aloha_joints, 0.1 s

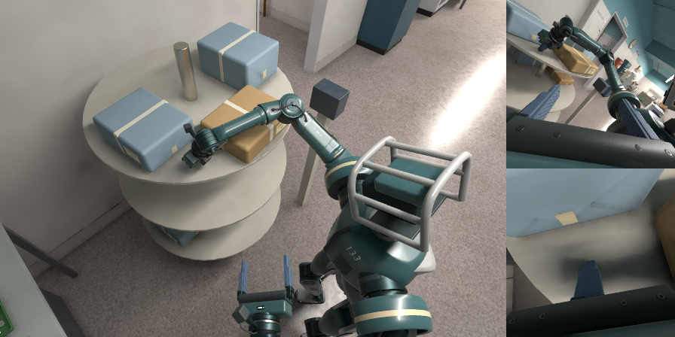R joints -54 141 57 78 -90 79 73, 604 -340 415, 38 -32 -87, -63 -77 0, 0. L joints 52 42 -13 117 -53 68 -2, 361 100 555, -6 -100 -7, -92 3 40, 99. Torso joints 482. Camera 398 337 1266, -2 -60 -80, -100 2 0
[0.905, 0.736, -0.227, 2.042, -0.917, 1.190, -0.036, 0.90, -0.938, 2.463, 0.987, 1.364, -1.566, 1.371, 1.276, 0.00, 0.482]

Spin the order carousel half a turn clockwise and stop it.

[0.950, 0.700, -0.298, 2.039, -0.979, 1.153, -0.011, 0.58, -0.911, 2.449, 1.002, 1.332, -1.518, 1.373, 1.213, 0.00, 0.482]
